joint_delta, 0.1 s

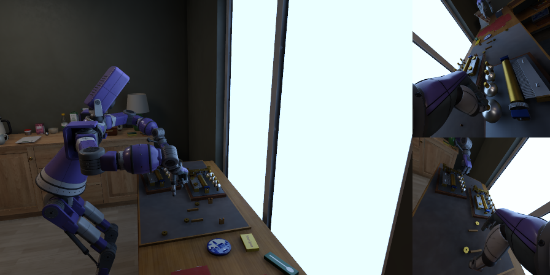R joints 116 82 -88 83 122 -71 -62, 469 -430 206, 0 0 -100, 54 84 0, 47, tips 15 4 124, 15 89 126, 7 43 74, -10 40 66. L joints 115 60 -106 111 91 -37 -14, 481 152 111, 1 -1 -100, -49 87 -1, 0, tips 15 -41 124, 24 -49 125, 6 -48 124, -10 -41 61. Torso joints 418. Base. Camera 316 -1504 748, 25 93 -27, 97 -26 0

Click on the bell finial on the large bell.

R500495500493500498499499t500501500i500500500m500500500r500500500 L484492494487496510493500t501490497i499505498m499503499r500500500 T499
